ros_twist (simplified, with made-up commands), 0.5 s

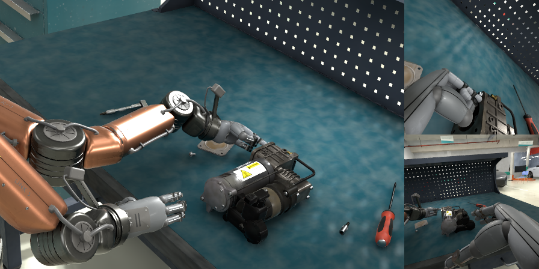R 503 -85 177, -4 86 -51, 97 16 18, 81, tips 13 -10 103, 18 89 104, 3 90 105, -11 90 102. L 707 294 70, 91 -37 -18, -25 -85 46, 0, tips 18 -37 67, 15 -37 103, 5 -37 63, -9 -34 56. Camera 592 -946 874, -1 84 -54, 99 8 9

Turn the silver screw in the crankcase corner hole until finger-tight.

right_twist: {linear: {x: -0.001, y: 0.001, z: -0.001}, angular: {x: 0.00, y: 0.00, z: 0.00}}
right_gripper: {position: 0.081}
right_thumb: {thumb_x: 0.000, thumb_y: 0.000, thumb_z: 0.000}
right_index: {index_x: 0.000, index_y: 0.000, index_z: 0.000}
right_middle: {middle_x: 0.000, middle_y: 0.000, middle_z: 0.000}
right_ring: {ring_x: 0.000, ring_y: 0.000, ring_z: 0.000}
left_twist: {linear: {x: 0.015, y: 0.019, z: -0.012}, angular: {x: 0.00, y: 0.00, z: 0.00}}
left_gripper: {position: 0.000}
left_thumb: {thumb_x: 0.000, thumb_y: 0.000, thumb_z: 0.000}
left_index: {index_x: 0.000, index_y: -0.007, index_z: 0.002}
left_middle: {middle_x: 0.000, middle_y: 0.000, middle_z: 0.000}
left_ring: {ring_x: 0.000, ring_y: 0.000, ring_z: 0.000}
